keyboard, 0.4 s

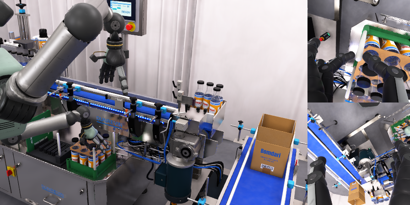R -133 417 1099, 0 100 1, -59 -1 81, 126, tips 0 -75 145, 23 74 147, 0 74 147, -23 74 147. L -304 939 1453, 19 98 6, -94 16 31, 14, tips 0 17 144, 23 -78 145, 0 -15 146, -23 -78 145. Base. Camera 1146, 2 40 91, 100 -4 0

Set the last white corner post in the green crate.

L> r5 z10 thumb 0 2 1 index 0 -16 -10 middle 0 -2 0 ring 0 -17 -11
